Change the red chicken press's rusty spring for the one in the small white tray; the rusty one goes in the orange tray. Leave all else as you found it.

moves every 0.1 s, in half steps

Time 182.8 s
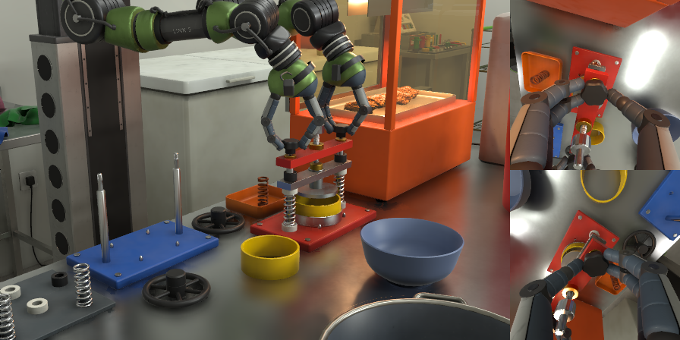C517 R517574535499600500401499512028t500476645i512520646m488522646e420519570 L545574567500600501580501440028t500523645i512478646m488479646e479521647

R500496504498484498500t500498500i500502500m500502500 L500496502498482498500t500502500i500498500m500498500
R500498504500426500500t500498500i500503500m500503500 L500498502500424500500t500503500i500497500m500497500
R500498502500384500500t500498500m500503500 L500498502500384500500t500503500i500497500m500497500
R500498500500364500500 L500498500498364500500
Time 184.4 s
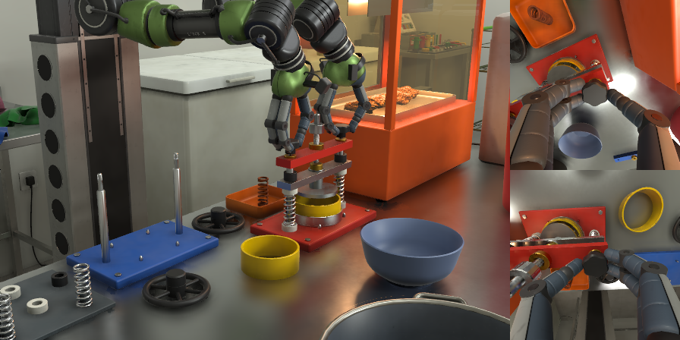C517 R517574536499600499437499423027t500476645i512520646m488522646e428515563 L546574567499600500594501535027t500523644i512479646m488480646e483518637

R498496502500646498500 L498498502498646498500
R498496502500640496500 L498498502498640500500
R500496502499618496500 L500496502498618498500
R500496504499576496500 L500496502496576498500
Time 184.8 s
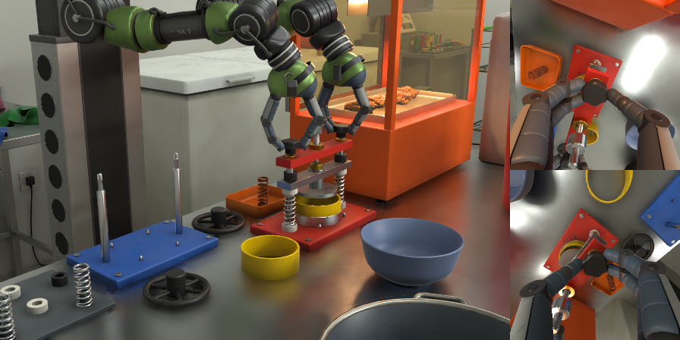C517 R517574535499600501400499505027t500476645i512520646m488521646e420518570 L545574567499600501584501445027t500523644i512479647m488480646e479520646

hold
Lt500487496i500512496m500510497
R500496502498502500500
Rt500513496i500491497m500491497
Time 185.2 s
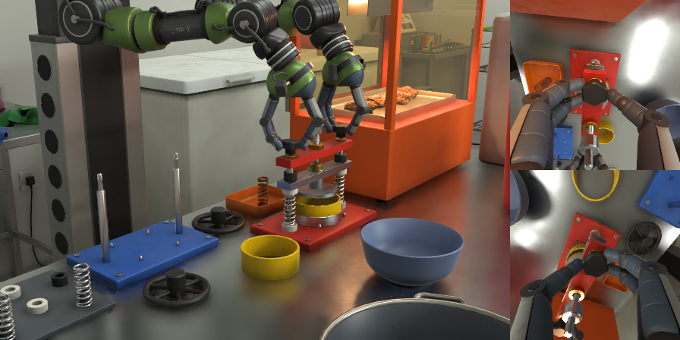C517 R517574535500600500402500521027t500476645i512520646m488521646e419519571 L545574567500600500574500433027t500523645i512478647m488480646e479521648

Lt500488496
Rt500508497i500494498m500495498 Lt500492498i500507498m500506498
R500494502t500501500i500499500m500499500 L500498502500500500500t500499500i500501500m500501500
R498494502500482500500t500499500i500501500m500501500 L500498502500482500500t500501500i500499500m500499500
R498494502500442500500t500497500i500502500m500502500 L500498504500442500500t500502500i500498500m500498500
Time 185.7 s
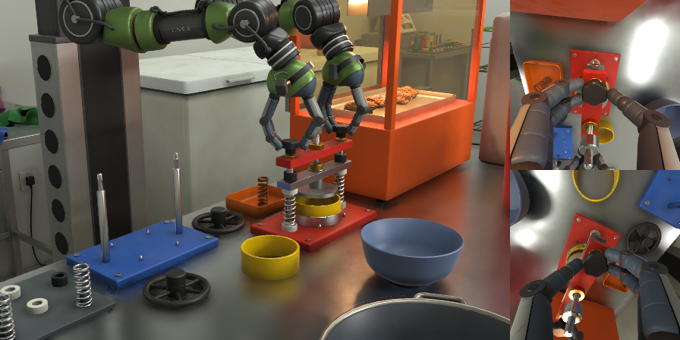C517 R517574536500600500402500519030t500475645i512522647m488523646e419519571 L545574567500600500576500435030t500525645i512477647m488479647e479521648

R498496502500400500500t500497500i500503500m500503500 L500498504500400500500t500503500i500497500m500497500
R500498502500372500500t500497500i500503500m500503500 L500498502500372500500t500503500i500496500m500497500
R500498502500358500500 L498498500500358498500i500497500
R500498500500352500500t500499500i500504500m500503500 L498498498500354498500i500497500m500497500
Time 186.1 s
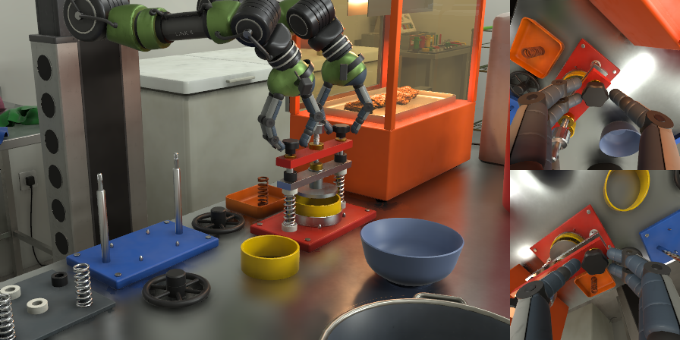C517 R517574536499600499411499454036t500472645i512525647m488526646e424517566 L545574568499600500600501496037t500528645i512474647m488475647e481519641

R500498500502352500500t500504500i500496500m500495500 L500498500500352498500t500496501i500505500m500504500
R500498500502352500500m500495500 L500498500500352498500m500504500
R498496504502362500500t500504500 L500496502502362500500t500496500
R498496504502404500500t500501500i500499500m500500499 L498496502502404500500t500496499i500503499m500503499
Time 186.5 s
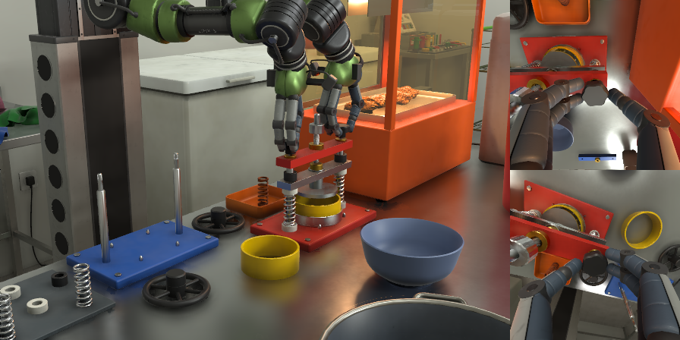C517 R517574536500600499479499402031t500474645i512522647m488522646e437509559 L546574567501600499567500574031t500525646i512477647m488478647e488514629

R498496504502464500500t500507498i500496498m500496498 L498496504502462500500t500491497i500506498m500507498
R498498502500540500500t500513496i500491497m500491497 L496498501500540500500t500486494i500511496m500511496
R496498501500598500500t500515495i500489496m500489497 L496496501500598502500t500487495m500510497
R496496501500634500500t500515495i500489497m500487497 L496496501500634500500t500486495i500512496m500510497
